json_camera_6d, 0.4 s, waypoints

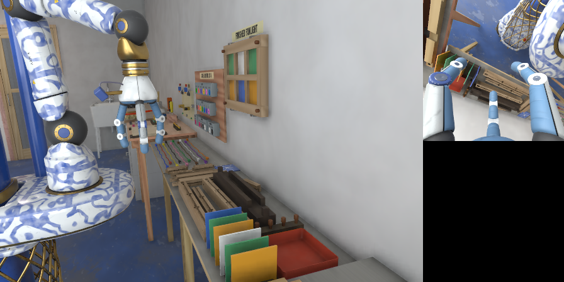R -165 -3 691, 4 97 22, -29 -20 94, 86, tips 0 -62 151, 40 23 153, -40 23 153. Base. Camera 1263, -4 -97 -22
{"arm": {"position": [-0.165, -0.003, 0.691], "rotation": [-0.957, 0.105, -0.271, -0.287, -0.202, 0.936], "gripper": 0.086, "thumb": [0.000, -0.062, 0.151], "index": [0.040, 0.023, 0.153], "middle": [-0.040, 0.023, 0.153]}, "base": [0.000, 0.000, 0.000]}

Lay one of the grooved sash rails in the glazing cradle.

{"arm": {"position": [-0.165, -0.004, 0.691], "rotation": [-0.957, 0.105, -0.271, -0.287, -0.202, 0.936], "gripper": 0.045, "thumb": [0.000, -0.046, 0.148], "index": [0.018, 0.011, 0.147], "middle": [-0.018, 0.011, 0.147]}, "base": [0.000, 0.000, 0.000]}
